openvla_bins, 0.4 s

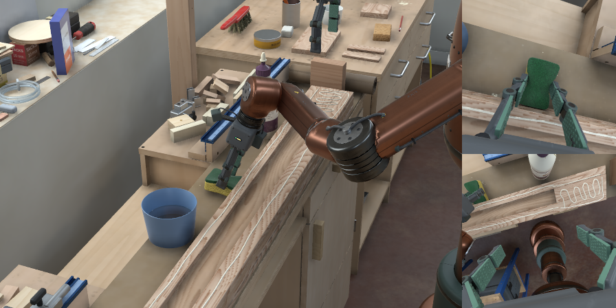R 239 -287 1970, 2 86 51, 39 -48 79, 138. L -9 55 1976, -29 75 60, 39 -48 79, 48. Camera 2021, -2 -86 -51

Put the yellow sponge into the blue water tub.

128 128 128 128 128 128 255 118 104 150 109 152 90 87
